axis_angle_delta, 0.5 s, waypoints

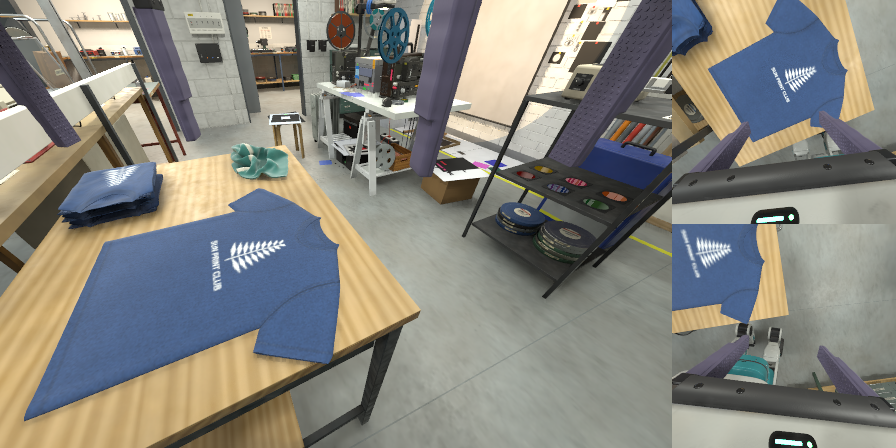R 328 -178 1104, 0 0 -100, 0 -100 0, 128. L 469 193 1095, 0 0 -100, 0 -100 0, 128. Base. Head -8 39. Camera 155 -12 1183, 77 -11 -63, -14 -99 0

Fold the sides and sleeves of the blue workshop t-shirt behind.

right position: 0.0 0.0 0.0
left position: 0.0 0.0 0.0
base: 0.4 0.0 3.7
